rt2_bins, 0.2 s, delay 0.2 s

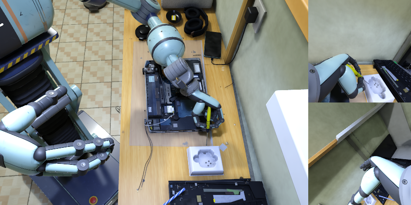R 506 -37 492, 7 94 -32, 99 -10 -8, 96, tips 15 -12 123, 21 106 124, 4 106 125, -13 107 122. L 587 303 78, 49 -51 -70, -72 -70 1, 1, tips 20 -34 106, 21 -55 108, 6 -45 62, -10 -43 56. Camera 707 -103 814, -36 41 -84, 74 67 1

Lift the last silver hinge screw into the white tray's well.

0 128 128 128 128 128 128 0 128 128 128 128 128 128 128 128 128 128 128 128 128 128 128 128 128 128 255 128 128 128 128 128 128 128 128 128 128 128 128
